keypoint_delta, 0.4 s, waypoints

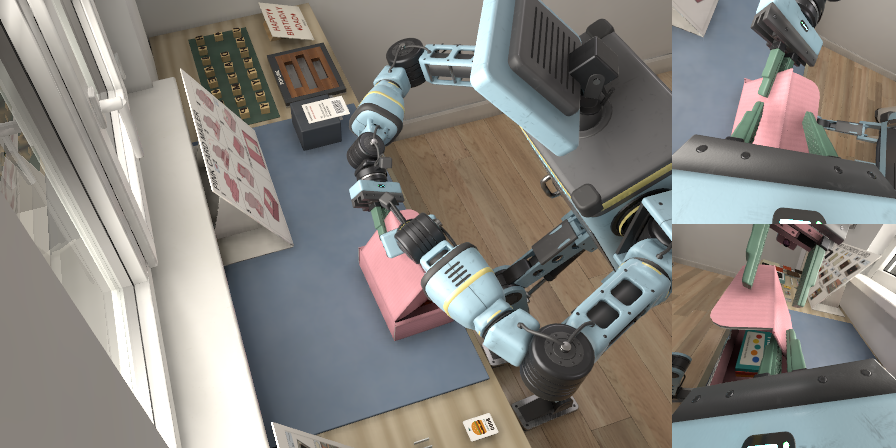R 61 1177 893, 19 27 -94, -83 -47 -30, 9. L 94 1131 857, -7 77 63, 93 -17 32, 55. Base. Camera 1326, -3 79 62, 100 4 0

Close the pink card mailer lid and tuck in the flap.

R498497500493496497501501501 L497519500489504493513500503 B500500500
